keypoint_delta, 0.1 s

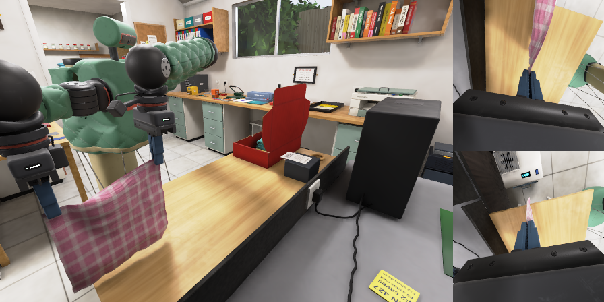R -324 238 306, 0 100 0, -72 0 70, 2. L -175 212 460, -4 100 -5, -72 0 69, 2. Base. Camera 468, -1 39 92, 100 2 0

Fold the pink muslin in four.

R500500500503500497497500503 L500500500497500503503500497 B500500500
